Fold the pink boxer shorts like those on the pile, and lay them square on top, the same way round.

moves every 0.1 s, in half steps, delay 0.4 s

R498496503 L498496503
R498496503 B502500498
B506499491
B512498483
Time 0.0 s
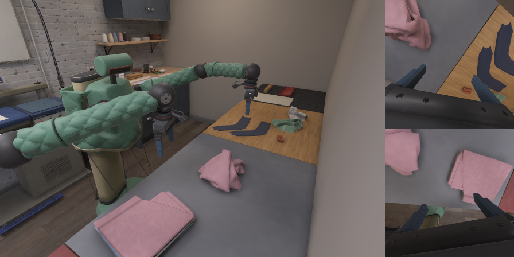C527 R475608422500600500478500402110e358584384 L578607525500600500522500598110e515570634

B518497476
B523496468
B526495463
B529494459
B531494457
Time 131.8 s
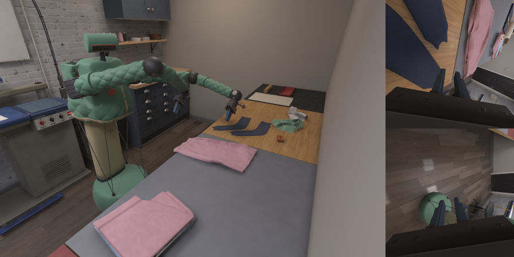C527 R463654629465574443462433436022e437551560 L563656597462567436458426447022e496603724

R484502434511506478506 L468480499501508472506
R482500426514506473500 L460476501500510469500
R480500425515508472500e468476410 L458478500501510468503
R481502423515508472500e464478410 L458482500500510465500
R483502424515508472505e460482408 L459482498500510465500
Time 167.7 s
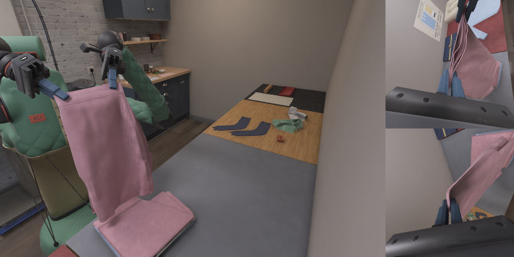C527 R415544382582557489452577542007e312614346 L437544407522557421451577542007e457614514

R491496506 L493496508
R484498514 L486498515
R480502521e480498490 L479500523e508500526
R475504525e465488481 L474504527e515490544
R471508529e470496484 L471510529e511498540
R473514528 L472514527
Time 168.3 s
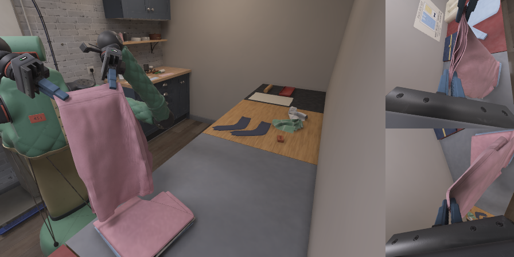C527 R414544383582557489452577542007e312614346 L437544408522557421451577542007e457614515

R480520521501498503500 L478520521
R488524512 L487524513
R495532504 L495532504
R504536498 L501536498
R509538494 L507536492
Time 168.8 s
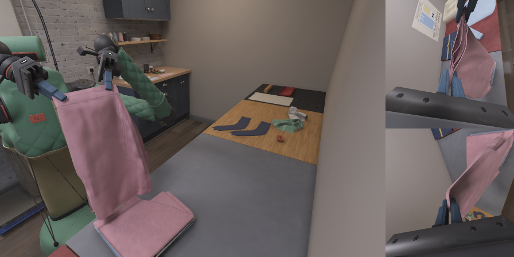C527 R408547389582557489452577542007e306613343 L430547414523557421451577541007e460613523

R511536490 L513534489
R516530486e491538506 L517528487e491534506
R520524482 L519524484e492530502
R522520479 L524520480e493524500
R526518476 L529520475e492526498
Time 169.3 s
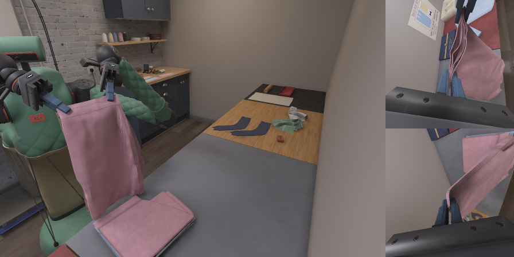C527 R409558389581558490451577542007e303619342 L431558414522557421451577542007e459620527

R530518474 L530518474e493520496
R530518474 L527516474
R528518473 L530516474
R527516474 L529516475
R527516474 L528518477
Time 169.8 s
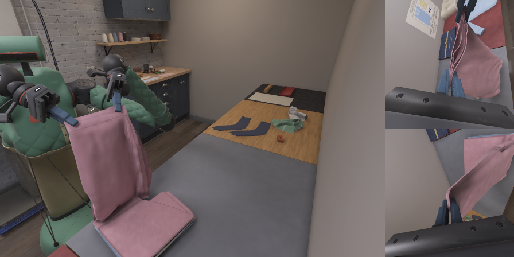C527 R416565383581558490451576542007e301625343 L438565408522557421451577542007e458626528

R525516478 L525516478
R525516478 L526516476
R526516476 L526518476
R526516476e510520511 L526518476e490518489
R529518475 L526516476e489520484
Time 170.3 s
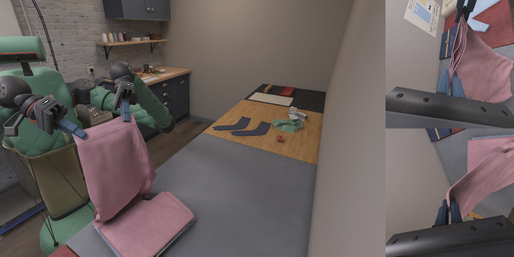C527 R424570376581558490451576542007e301628344 L446570401522557421451577542007e457628528

R528518477 L528516477e493512489
R526516476 L528516477e495510490
R526514476 L528514477e494510487
R526514476 L526516476e492510486
R526516476 L526516476e492508486
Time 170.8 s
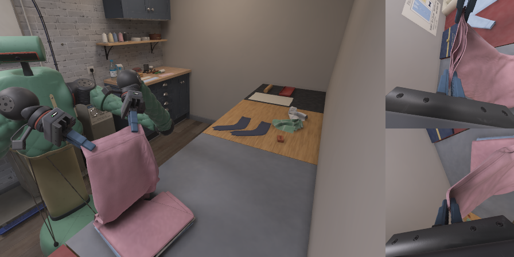C527 R433576368581558490451576542007e302631346 L455576393522557421451577542007e456631526

R526516476 L526516476e494508487
R526518476 L526516476e493508484
R528516477 L528516477e493508481
R528514477 L528514477e493508481
R526516476 L526516476
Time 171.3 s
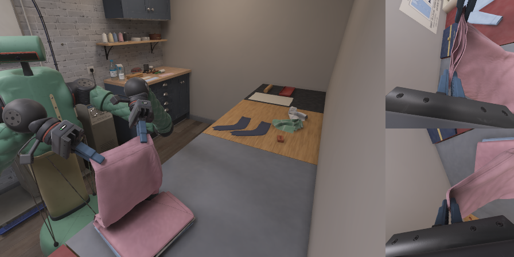C527 R441582361581558490451576542007e304632347 L463582386522557421451577542007e455633524

R526516476 L526516476
R526516476 L528514477
R526514476 L528514477
R526514476 L526516476
R529516475 L526516476
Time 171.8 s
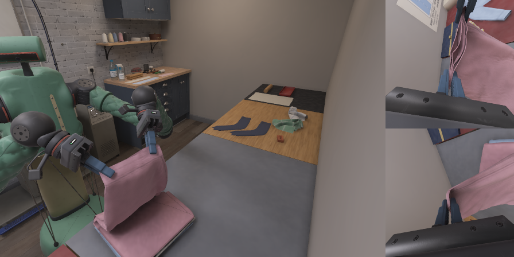C527 R449587354581558490451576542007e306633349 L471588379522557421451577542007e454634521

R528516477 L528514477
R526516476 L529516475
R526514476 L526516476e488504469
R526514476 L525514478
R525514478 L525512478
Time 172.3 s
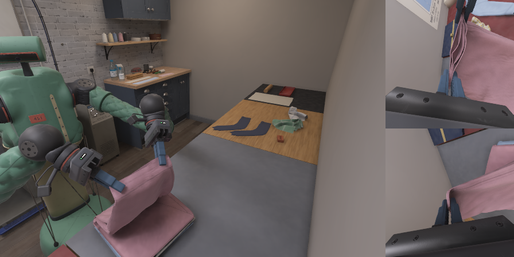C527 R458593347581558490451576542007e309633350 L479593372522557421451577542007e453634518

R520512482e526504516 L523510481
R517508484 L516508486
R511504490 L511504490
R507500492 L508500495
L501496498
